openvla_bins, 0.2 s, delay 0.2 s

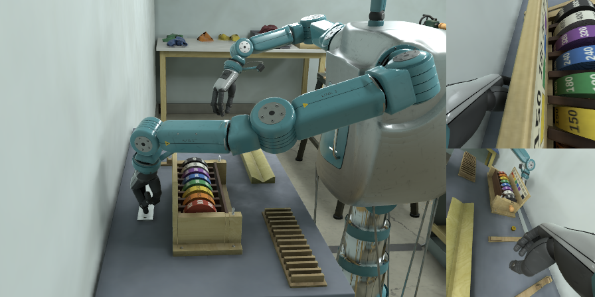R 2 -128 1694, -3 94 34, -63 24 -74, 20, tips 15 29 125, 24 65 126, 6 64 126. L -165 158 1227, 32 93 18, 69 -10 -72, 0, tips 32 -78 94, 30 -111 121, 5 -40 64. Base. Camera 601, 3 -94 -34

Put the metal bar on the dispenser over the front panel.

128 128 128 128 128 128 54 128 128 128 128 128 128 128 128 128 130 132 117 128 128 128 0 128 128 128 127 127 127 128 128 128 128 128 128
